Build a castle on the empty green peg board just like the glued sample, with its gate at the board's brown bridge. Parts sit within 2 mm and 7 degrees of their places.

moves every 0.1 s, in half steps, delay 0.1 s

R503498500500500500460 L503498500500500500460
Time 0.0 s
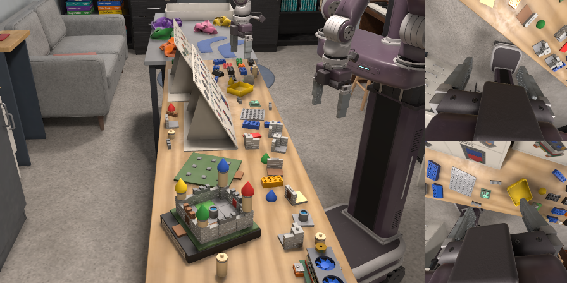C529 R526639686499600500451500587094e568527676 L585635538501600500451500587094e622523560

R505504509500502500460 L498506509500504500460
R509514525500506500460 L491518521500510500474
R513532548500512500475 L480534543500518500500
R520548573500518500500 L468550564500528500500
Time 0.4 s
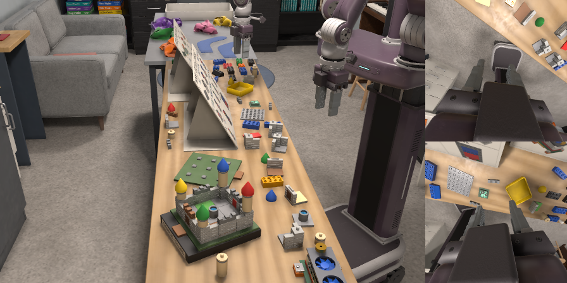C529 R527641690499600500453500589038e567528678 L583637541501600500456500590048e620524561

R523558588500520500500 L465564579500536503500
R525562595502522501500 L461568584500538503500
R527562596502522501500 L461568584502538501500
R527562596503522500500 L461570584502538501500
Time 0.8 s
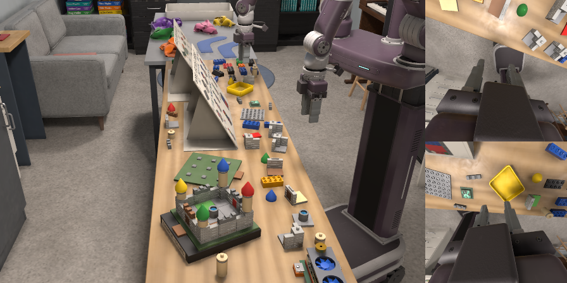C529 R531655709500600499468501595034e564536691 L575651557502600500480501598048e609531566

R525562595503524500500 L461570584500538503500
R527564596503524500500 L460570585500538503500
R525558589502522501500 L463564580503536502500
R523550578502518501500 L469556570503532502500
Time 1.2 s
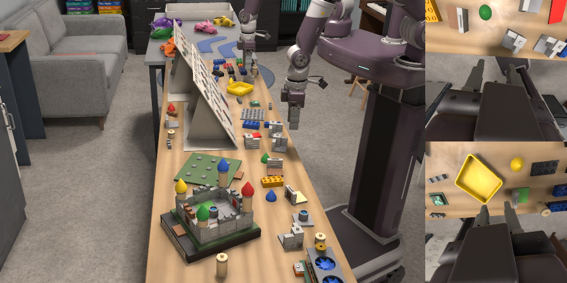C529 R536669729500600499484501599034e563549706 L566667575502600499508501600048e597544576

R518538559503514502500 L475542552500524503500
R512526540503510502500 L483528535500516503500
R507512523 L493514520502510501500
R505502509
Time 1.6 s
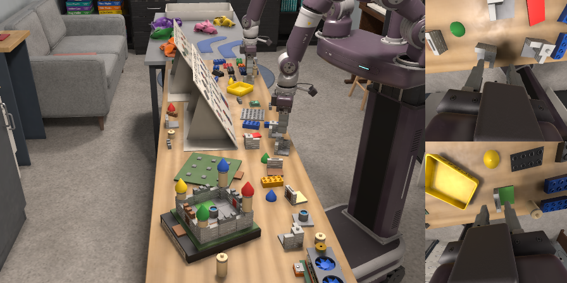C529 R539676741499600499494501600034e565559716 L561675585501600499524500597048e591554584

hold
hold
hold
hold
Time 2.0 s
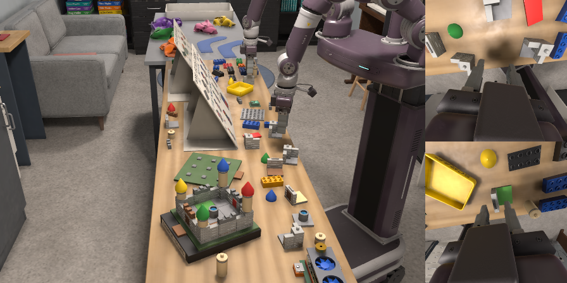C529 R539677742499600500494500600034e565560716 L561675586501600500525500597048e591555585

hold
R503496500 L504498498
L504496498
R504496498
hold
